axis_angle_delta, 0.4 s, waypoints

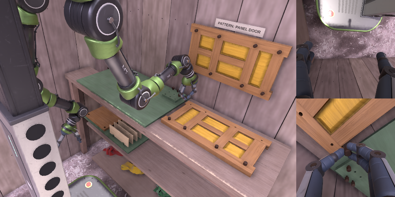R 656 -221 937, 1 3 -100, -83 56 1, 4, tips 0 -10 144, 12 11 146, -12 11 146. L 110 221 619, -18 0 -98, -98 0 18, 126, tips 0 75 145, 12 -74 147, -12 -74 147. Base. Camera -258 -734 1574, 63 56 -54, 68 -73 5

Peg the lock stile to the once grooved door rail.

right position: 3.8 -2.1 -1.8; rotation: 0.10 -0.40 0.91 4.0; gripper: 0.0; thumb: 0.0 1.3 -0.6; index: 0.0 -1.2 -0.5; middle: 0.0 -1.5 -0.6
left position: 0.0 0.0 0.0; rotation: 0.98 0.22 -0.03 0.1
base: 0.0 0.0 0.0
